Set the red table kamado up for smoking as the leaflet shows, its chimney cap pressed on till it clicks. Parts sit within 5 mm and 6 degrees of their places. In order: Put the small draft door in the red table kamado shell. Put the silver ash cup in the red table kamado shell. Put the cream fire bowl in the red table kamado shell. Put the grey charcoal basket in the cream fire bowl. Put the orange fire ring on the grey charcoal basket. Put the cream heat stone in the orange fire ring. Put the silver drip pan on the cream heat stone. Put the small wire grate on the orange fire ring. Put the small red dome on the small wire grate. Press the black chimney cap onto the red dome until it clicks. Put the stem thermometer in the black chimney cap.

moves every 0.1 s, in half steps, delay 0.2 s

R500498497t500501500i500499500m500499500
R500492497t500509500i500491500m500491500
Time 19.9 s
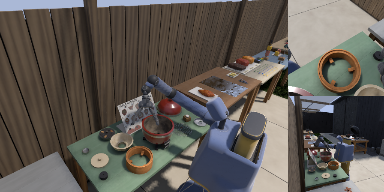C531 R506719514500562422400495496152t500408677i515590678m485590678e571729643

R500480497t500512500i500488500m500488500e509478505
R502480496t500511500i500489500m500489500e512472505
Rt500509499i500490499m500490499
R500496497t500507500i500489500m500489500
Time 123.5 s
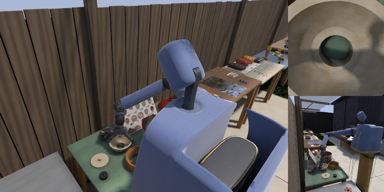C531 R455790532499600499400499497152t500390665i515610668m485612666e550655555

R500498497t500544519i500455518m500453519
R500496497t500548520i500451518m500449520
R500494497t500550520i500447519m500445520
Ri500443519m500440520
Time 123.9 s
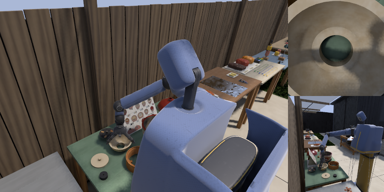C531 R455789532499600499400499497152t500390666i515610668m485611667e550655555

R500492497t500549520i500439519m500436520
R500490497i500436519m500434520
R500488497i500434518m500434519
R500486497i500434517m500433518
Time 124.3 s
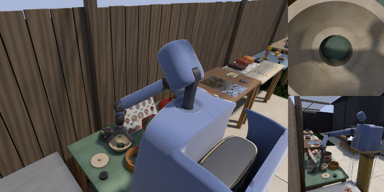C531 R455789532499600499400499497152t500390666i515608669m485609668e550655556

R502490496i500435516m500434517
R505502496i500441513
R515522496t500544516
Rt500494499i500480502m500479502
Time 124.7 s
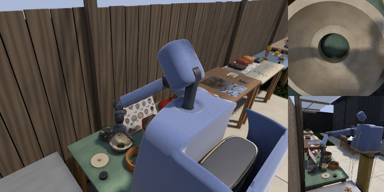C531 R453783532499600500400499497143t500411678i515576682m485577682e549652556

Rt500476493m500496500
R505496496t500474491i500505500m500505499
Rt500485494i500513500m500516499
Rt500492496i500537494m500528496
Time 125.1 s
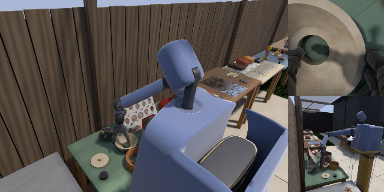C531 R455787532499600499400499497106t500418681i515546687m485549687e551653556

Rt500494497i500538492m500534493
Rt500488493i500539488m500536488
Rt500481487i500531486m500537483
Rt500478484i500530483m500527486
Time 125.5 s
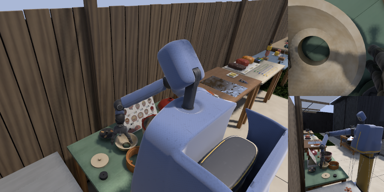C531 R456787532498600499400498497144t500407676i515575683m485574684e551653556

Rt500485487i500521486m500523485
Rt500490491i500515489m500514490
hold
hold
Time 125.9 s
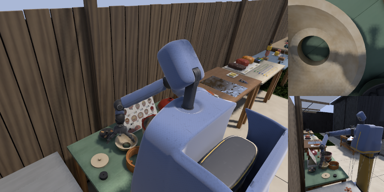C531 R455787532498600499400498497152t500385660i515613665m485613665e551653556

R500480497500500497500t500499499e493488501
R503462497502500496500i500501499m500500499e488478502
R517462499502500496500e504478505
R536476499
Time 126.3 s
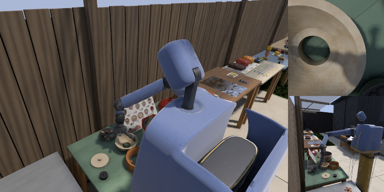C531 R455784532499600499400499497152t500381657i515618661m485619661e550650556

R549486506500500497500
R555496507
R538510502
R518516500
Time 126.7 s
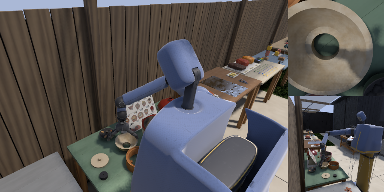C531 R464780533501600500400501497152t500381657i515618660m485618661e559648558

R506510498
hold
R500498497
hold
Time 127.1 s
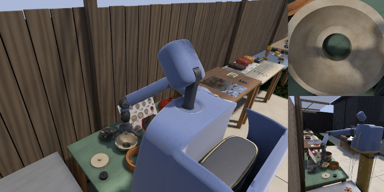C531 R468783533502600500400502497152t500381657i515618660m485618661e560650558

hold
hold
R499506498t500501501i500499501m500499501
R499514498t500506504i500496503m500495503
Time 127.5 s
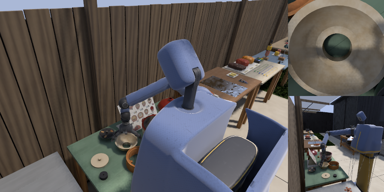C531 R468783533502600500400502497152t500381657i515618660m485618661e560650558

R500516497t500502501i500499501m500498501
R499512496t500506504i500495503m500495503
R499506496t500509506i500492505m500492505
Rt500511507i500491506m500491506
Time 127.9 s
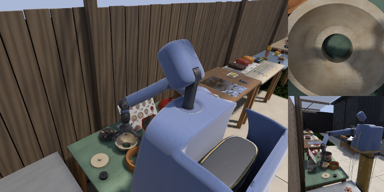C531 R468786534502600500400502497152t500385659i515616662m485614662e560652558

Rt500496498i500501499m500501499
Ri500500499m500499501
Ri500493505
Ri500492506m500498501
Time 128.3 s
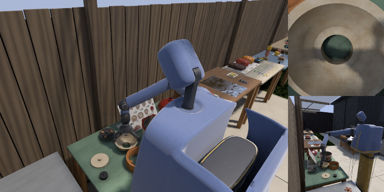C531 R468787533502600500400502497152t500389662i515611665m485610665e560652558

hold
Rt500503502i500496501m500495502
R502500499t500510506i500490504m500490505
Rt500517510i500484507m500484508
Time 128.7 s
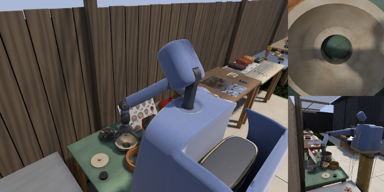C531 R468787533502600500400502497152t500384659i515607669m485608666e560652558

Rt500517509i500483507m500484508
Ri500485507
Rt500513507
hold
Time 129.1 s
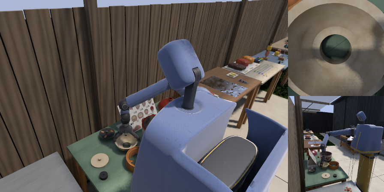C531 R468787534501600500400501498152t500391664i515602670m485603669e560652558

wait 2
R502502496
R502504496
Rt500515508e494500499
hold
R502506496
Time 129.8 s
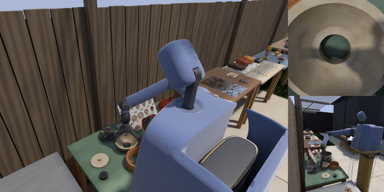C531 R468787534501600500400501498152t500390664i515602670m485603669e560652558

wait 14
R500504497t500508505i500494503m500494503
R500502497t500501500i500500501m500500501
R503502497500500500500t500499499i500502499m500502499
R506502498t500497498i500503498m500503498
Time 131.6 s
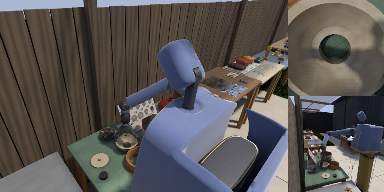C531 R468787534501600500400501497152t500389663i515602670m485603669e560652558

R506502498t500497497i500503497m500504497
R505502496t500496497i500510494m500509495
R503500497t500496497i500512492m500511494
hold
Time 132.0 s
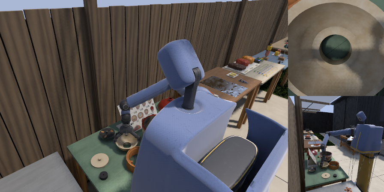C531 R468788534501600500400501497152t500387661i515606667m485607667e561652558

R500498497501500502500i500505497m500504497
Ri500501499
hold
R499496498t500503503i500495502m500496501
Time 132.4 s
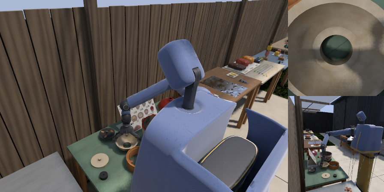C531 R469788533500600500400500497152t500383658i515617661m485617661e561652558

Rt500504504i500494503m500494503
R502496499t500505504i500494503m500494503
Rt500505504i500495504m500495504
Rt500505504i500496504m500495504
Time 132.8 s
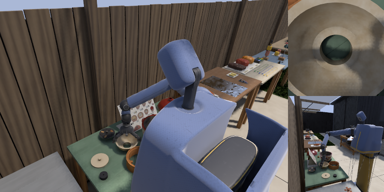C531 R469788534500600500400500497152t500387662i515611664m485611664e562652558

R500498497i500497503
R500500497t500504503i500495504m500500499
Rt500502502i500497502m500497502
R500502497t500509505i500491504m500491505
Rt500517508i500485507m500484508
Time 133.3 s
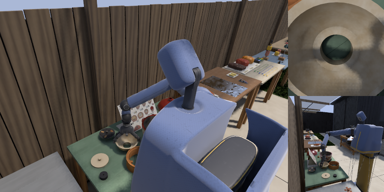C531 R469788534500600500400500497152t500391666i515606668m485607667e562652558

Rt500520509i500483507m500483508
R500504497t500519509i500484507
Rm500484508
R502504496
R502506496
hold
R502508496
hold
hold
R502510496
hold
R502512496
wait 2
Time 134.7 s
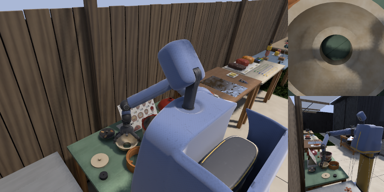C531 R469788534500600500400500497152t500392665i515605668m485606667e562653558

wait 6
R503508497
R503506497
R502504496
R502500496
R502498496
R502496496
R500494497
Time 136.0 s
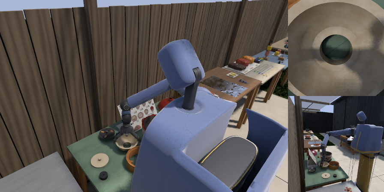C531 R469788534500600500400500497152t500392666i515605668m485606667e562652558

hold
R500492497
hold
R500490497
hold
R500488497
hold
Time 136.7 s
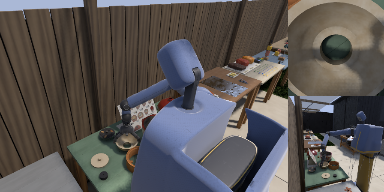C531 R469788534500600500400500497152t500392666i515605668m485606667e562652558

R500488497
R499488498
R499486498
hold
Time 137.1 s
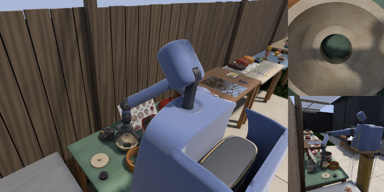C531 R469787534500600500400500497152t500392666i515605668m485606668e562652558

hold
hold
R500488497
R499484496
R499480496
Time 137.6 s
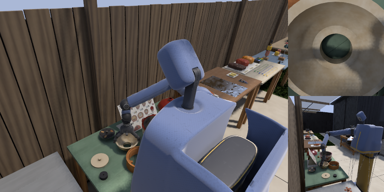C531 R469787534500600500400500497152t500392666i515604668m485605668e562652558

R500476497
R500476497e498488501
R503484495t500511505i500490505m500490504e498490501
R505490496t500513506i500485508m500485507
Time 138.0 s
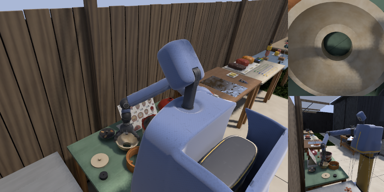C531 R468782534500600501400500498152t500406673i515596672m485597672e562649558

R505484496t500518508i500481509m500480509
R506482495t500516507i500481509m500481509
R506488495t500514505i500481507m500481508
Rt500512502i500482504m500482505
